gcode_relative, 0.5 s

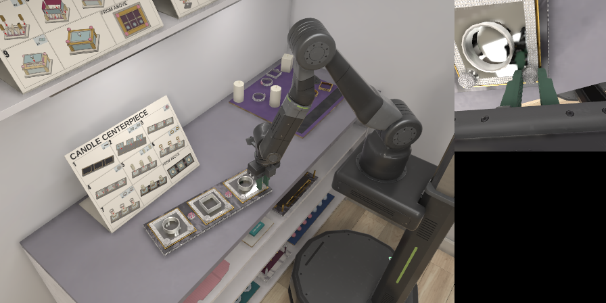R 370 250 37, 0 0 -100, -24 -97 0, 20. Base. Camera -157 1075 1107, 47 -56 -68, -77 -64 -1

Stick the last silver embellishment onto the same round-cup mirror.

G91 G1 X0.0 Y0.2 Z1.5 A0.0 B0.0 C0.0 S30.9
